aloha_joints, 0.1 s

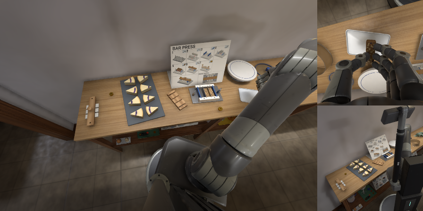R joints 19 50 -15 63 -11 81 -160, 685 -319 130, 1 -1 -100, -24 97 -2, 6, tips 0 -12 176, 30 17 178, 0 17 178, -30 17 178. Torso joints 785. Base. Camera 1 179 755, 44 16 -88, 34 -94 0
[0.332, 0.867, -0.259, 1.094, -0.198, 1.407, -2.786, 0.04, 0.000, -0.012, 0.176, 0.030, 0.017, 0.178, 0.000, 0.017, 0.178, -0.030, 0.017, 0.178, 0.785, 0.000, 0.000, 0.000]

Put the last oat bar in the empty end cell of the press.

[0.261, 0.750, -0.242, 1.286, -0.189, 1.317, -2.732, 0.00, 0.000, -0.006, 0.173, 0.030, 0.015, 0.177, 0.000, 0.014, 0.177, -0.030, 0.014, 0.177, 0.785, 0.000, 0.000, 0.000]
